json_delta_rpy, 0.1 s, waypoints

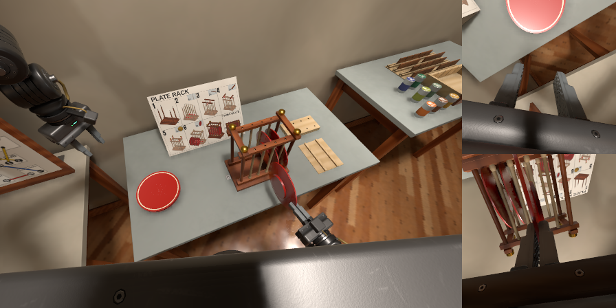R 322 -244 929, 89 45 -9, -45 89 2, 4. L 481 380 1132, 0 0 -100, -89 45 -1, 40. Base. Head -4 56. Camera 121 -6 1580, 56 -4 -83, -8 -100 0

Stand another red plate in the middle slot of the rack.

{"right": {"position": {"x": 56.9, "y": 18.7, "z": -9.5}, "rotation": {"roll": -0.3, "pitch": -0.1, "yaw": 0.3}, "grip": 0.00}, "left": {"position": {"x": -0.3, "y": -0.1, "z": -0.2}, "rotation": {"roll": 0.0, "pitch": 0.0, "yaw": -0.2}}, "base": {"forward": -0.1, "left": 0.0, "turn_left": 0.0}, "head": {"pan": 0.2, "tilt": 0.0}}
